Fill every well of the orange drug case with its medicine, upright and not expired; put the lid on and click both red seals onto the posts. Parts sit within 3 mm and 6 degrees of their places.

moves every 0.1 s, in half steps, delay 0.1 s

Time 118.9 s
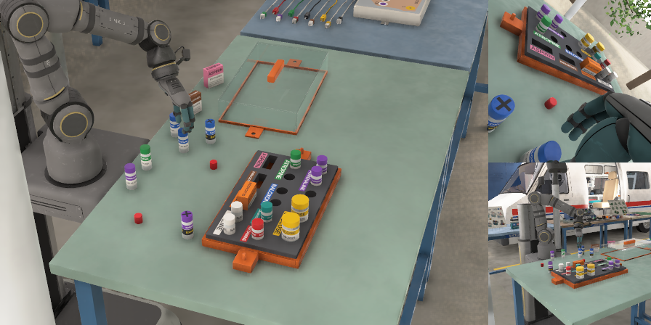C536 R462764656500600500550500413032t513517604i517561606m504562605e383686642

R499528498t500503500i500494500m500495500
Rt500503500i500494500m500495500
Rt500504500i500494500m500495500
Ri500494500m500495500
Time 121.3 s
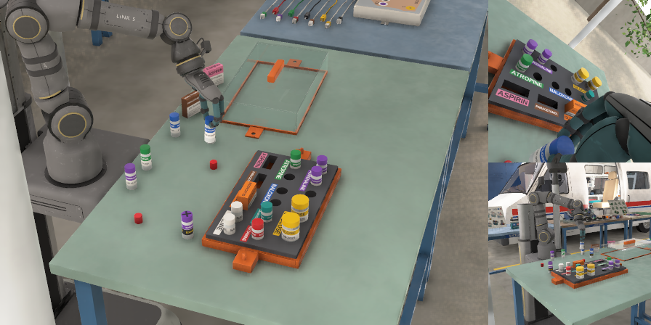C536 R484747631499600501567501426016t513522604i517551606m503551605e387685642

R601502384499472498500
R601500384499472498500
R602502381499472496500
R602506381499472496500
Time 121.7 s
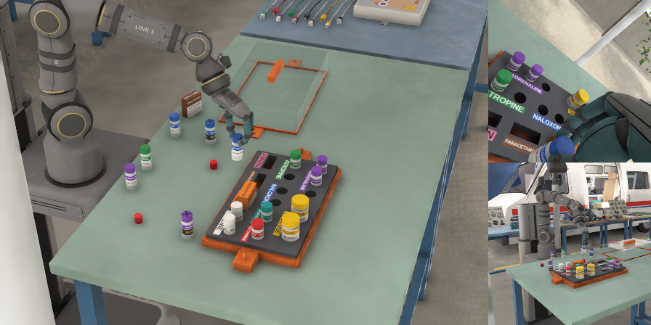C536 R499747614499600501577502437016t513522604i519550605m503551605e403685646

R598520387497474497500
R588540399497476497500
R567556425499482498500
R540562454
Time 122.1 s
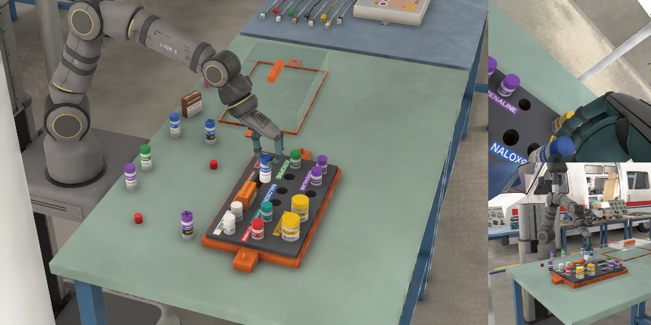C536 R513751597499600499585501448016t513522604i519550605m503551605e422690646

R520552479501494497500
R506532493
hold
hold
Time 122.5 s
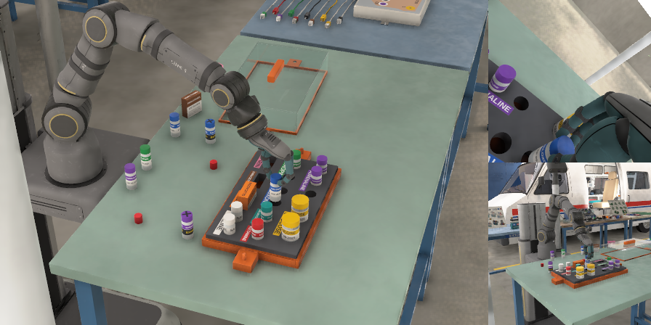C536 R516758595500600500587500450016t513522604i519550605m503551605e426692644

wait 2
R500502500
R500506500503500497500
R500510500505500496500
R500514500
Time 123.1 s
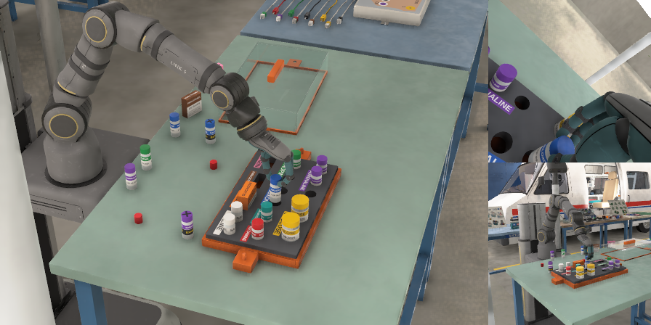C536 R516758595501600500587500450016t513522604i519550605m503551605e426692644

R500514500
R500516500t504519494i498485494m501494498
R500516500
R499516498
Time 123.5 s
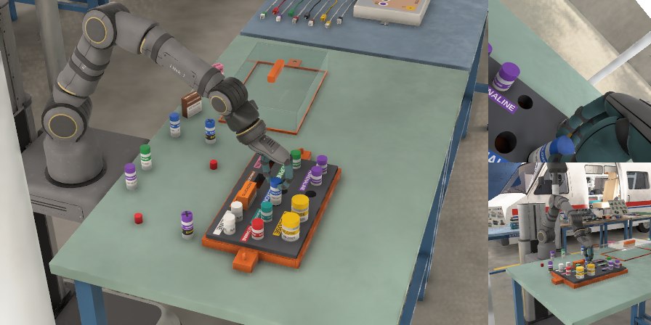C536 R516761595502600502587499450016t513522604i519550605m503551605e426692643

R500516500
R499514498
R500514500
R499514498
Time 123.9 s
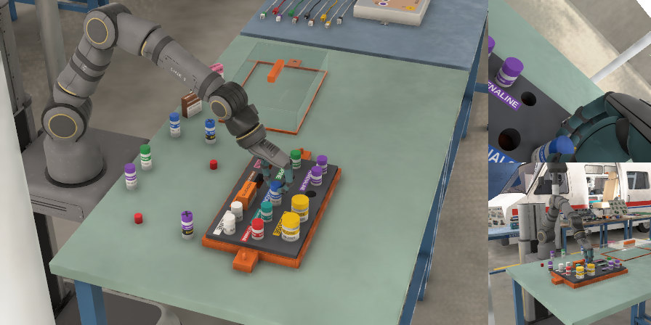C536 R516763595502600502587499450016t514522604i519550605m503551605e427693643

R500516500
R499514498
hold
hold
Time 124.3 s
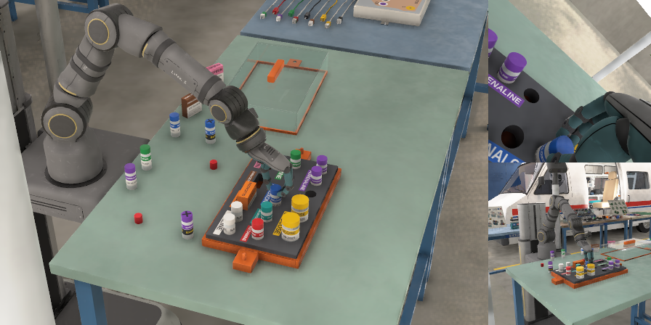C536 R516766595502600502587499450016t514522604i519550605m503551605e427693643

hold
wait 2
Rt501519494i498484493m501495498
R500502500
hold
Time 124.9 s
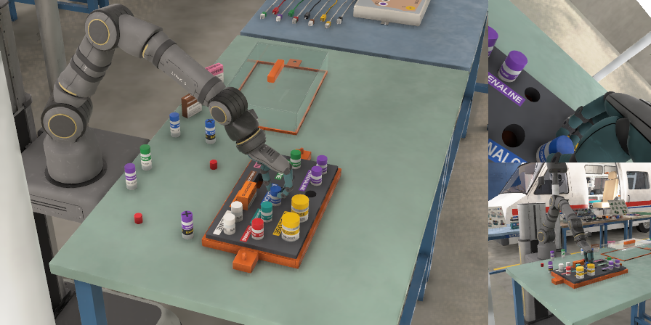C536 R516766595502600502587499450016t514522604i520550605m504551605e427693643

hold
hold
Rt501510497i498492497m500498499
Rt501500500i499500500m500499500
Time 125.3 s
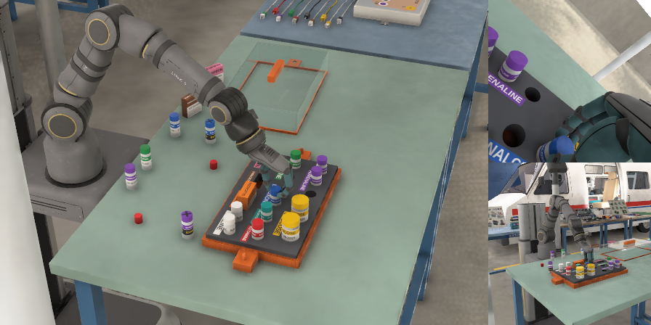C536 R516766595502600502587499450016t513522604i520550605m504551605e427693643

Rt500499500i500501500m500501500
Rt500499500i501502500m500502500
Rt500499500i501502500m500503500
R500498500t500498500i500502500m500503500
R499480498t500492500i500511500m500510500
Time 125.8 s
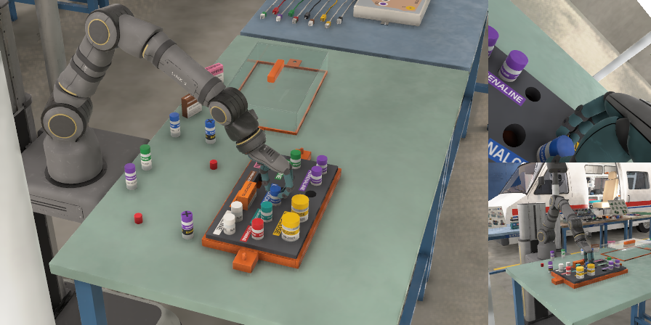C536 R516766595502600502587499450021t513519605i520553605m504554605e427693643

R496462501t500491500i499513500m500512500
R483442522500502500500t500494500i498511500m499510500
R464436546500506500500t500498500i498506500
R444446576500510500500
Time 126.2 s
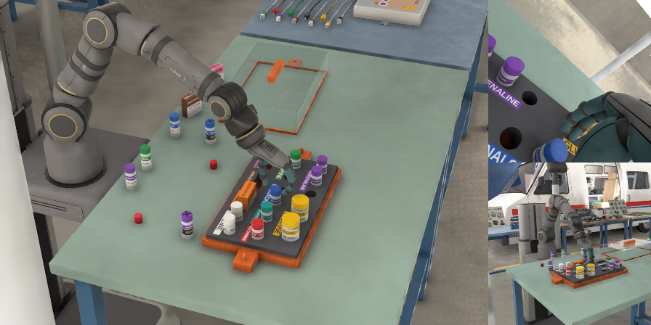C536 R514760597502600502586499450041t513512605i519565605m504565605e423691645

R426464595498514501500
R415484608499514503500
R411494614501514502500
R411500614501514502500
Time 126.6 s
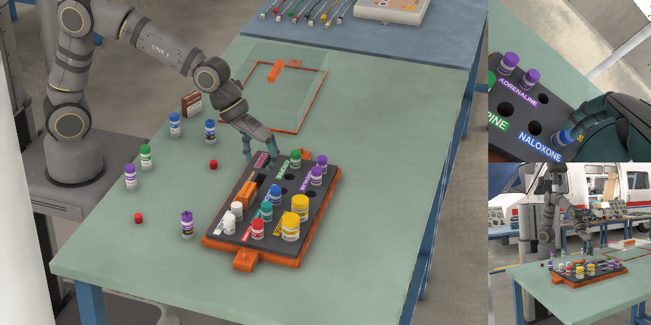C536 R503755612502600501583499444042t513512605i518566605m503566605e405685646

R411500614501516502500
R411498614499516503500
R411498614498516501500
R411498614498514501500
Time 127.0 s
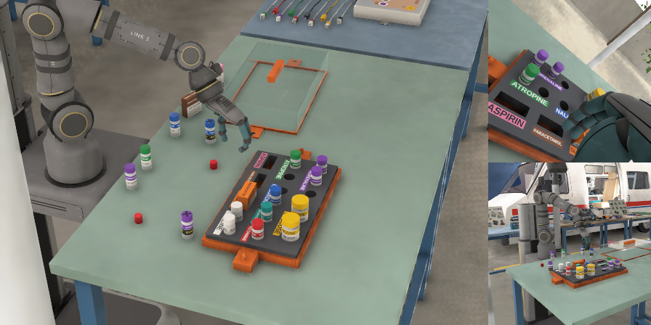C536 R489755630501600501578500437042t513512605i518566605m503566605e390685641

R411500614499514503500
R411500614499516503500
R411500614499516503500
R411502614499516503500e485506489
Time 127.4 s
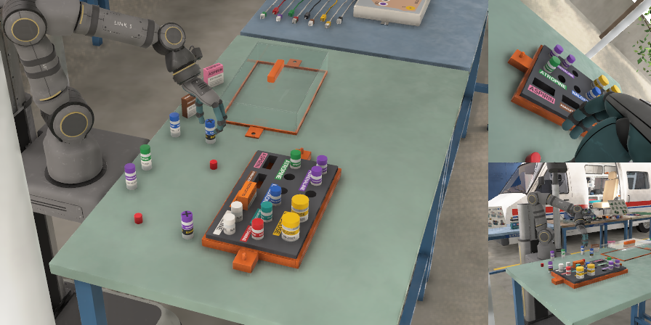C536 R475754648502600500573499431042t513512605i518566605m503566605e381687639

R411506614500514504500
R417514607501514504500
R426522595501512504500
R444532571501510502500
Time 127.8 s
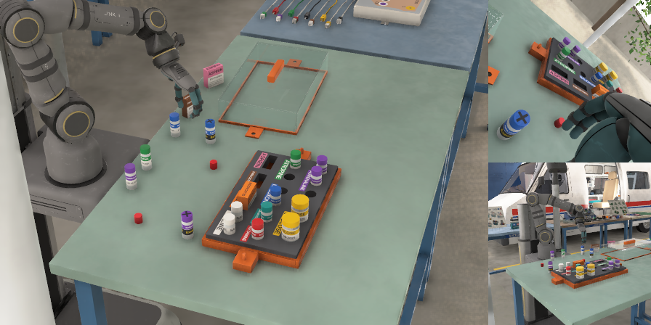C536 R462756666501600500567499426042t513512605i518566605m503566605e381687638

R462536547
R481528522
hold
hold
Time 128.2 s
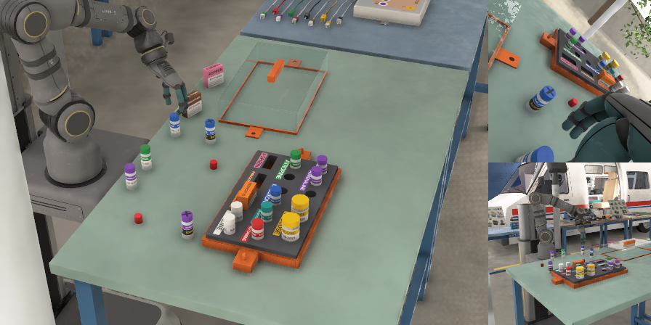C536 R455761673501600500564499423042t513512605i518566605m503566605e383686640

R500502500501500502500
R502500499
hold
hold
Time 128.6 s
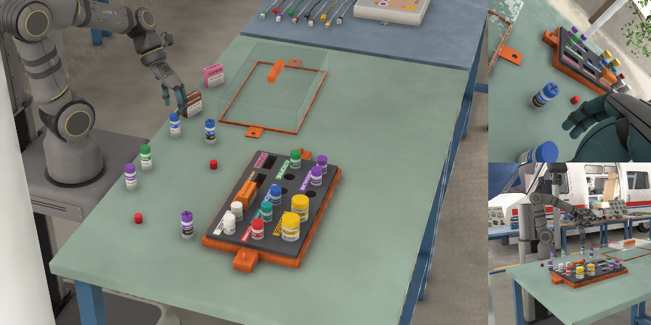C536 R455761674500600500564500423042t513512605i518566605m503566605e384686641

R501514497t500507500i500495500m500495500
R502528499
R502540499i500494500m500495500
R501540497t499505500i500494500m500495500
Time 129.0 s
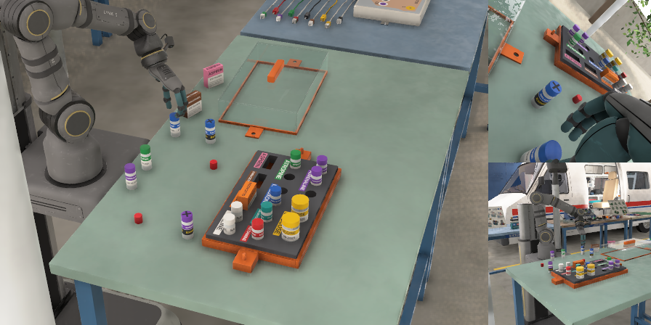C536 R455764674500600500564500423031t513518605i518561606m503561605e385686642

R501528497t499504500i500494500m500495500
Rt500504500i500494500m500495500
Rt500505500i500494500m500495500
Rt500505500i500494500m500495500
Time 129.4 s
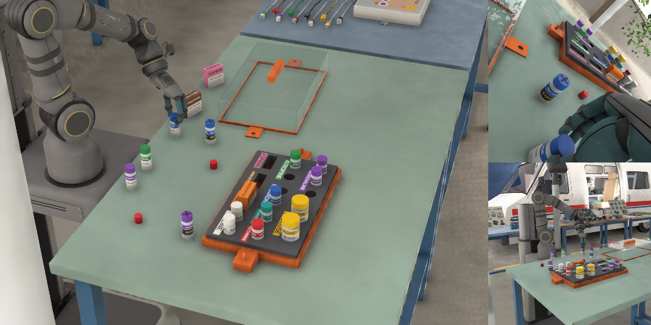C536 R455768674500600500564500423021t513522605i518555606m503556605e386686643

Rt500500499i500499500m500495500
Rt500499500m500497500
Rt501509498i499494498m500498499
Rt501518495i499489496m500497498
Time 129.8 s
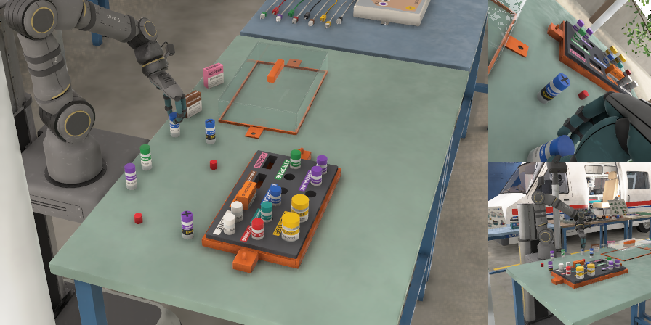C536 R455768674500600500564500423019t513521605i518553606m503553606e386686643

hold
Rt501515496
Rm500496498
Rt502515496i499490497
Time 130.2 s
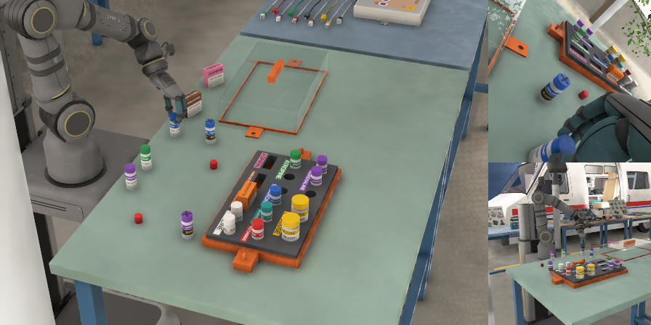C536 R455768674500600500564500423017t512523604i518552605m503553605e386686643

hold
Ri499489497
R504498499t502516495m501495498
hold
